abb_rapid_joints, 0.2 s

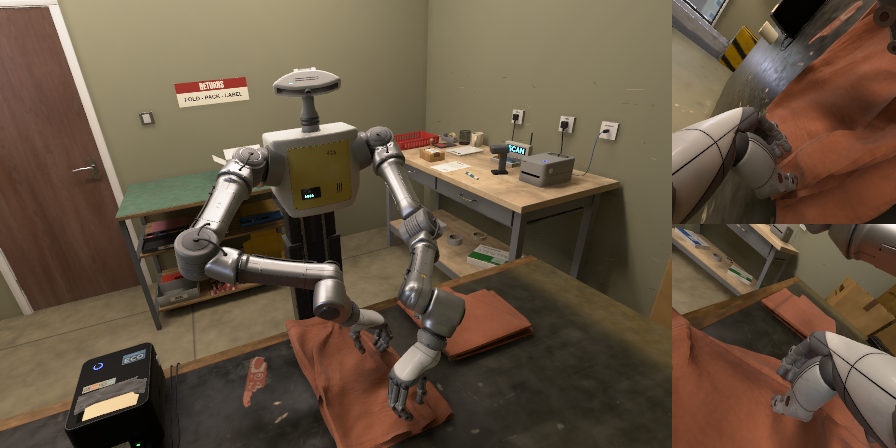R joints 63 44 -79 103 91 -44 -33, 573 -48 31, 0 0 -100, -8 100 0, 29, tips 15 29 134, 25 74 135, 7 76 135, -11 73 132. L joints 59 7 -36 49 62 -61 -53, 777 -42 31, 17 2 -98, -14 99 0, 32, tips 15 -26 134, 25 -75 135, 6 -75 135, -11 -75 132. Torso joints 803. Base. Camera 1292 -359 768, -86 29 -42, 35 93 -8
T_ROB_R: MoveAbsJ [62.5,44.4,-78.9,102.5,90.6,-43.5,-32.9], vmax, fine, tool0;
T_ROB_R: g_MoveTo 29.3;
T_ROB_R: Set_thumb [15.1,29.4,133.7];
T_ROB_R: Set_index [24.6,74.1,135.0];
T_ROB_R: Set_middle [6.6,75.6,135.0];
T_ROB_R: Set_ring [-11.2,73.2,131.5];
T_ROB_L: MoveAbsJ [59.3,6.6,-36.0,49.3,61.8,-61.4,-53.0], vmax, fine, tool0;
T_ROB_L: g_MoveTo 32.2;
T_ROB_L: Set_thumb [14.6,-26.5,134.1];
T_ROB_L: Set_index [24.9,-74.5,135.2];
T_ROB_L: Set_middle [6.2,-75.2,135.5];
T_ROB_L: Set_ring [-11.4,-74.9,131.7];
Set_torso [803.0];
Set_base [0.0,0.0,0.0];

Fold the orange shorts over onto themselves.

T_ROB_R: g_MoveTo 31.7;
T_ROB_R: Set_thumb [15.1,27.4,133.7];
T_ROB_R: Set_index [24.6,75.1,135.0];
T_ROB_R: Set_middle [6.6,75.1,135.0];
T_ROB_R: Set_ring [-11.2,72.1,131.5];
T_ROB_L: g_MoveTo 29.2;
T_ROB_L: Set_thumb [14.6,-28.5,134.1];
T_ROB_L: Set_index [24.9,-72.5,135.2];
T_ROB_L: Set_middle [6.2,-72.2,135.5];
T_ROB_L: Set_ring [-11.4,-72.9,131.7];
Set_base [0.0,0.1,0.0];
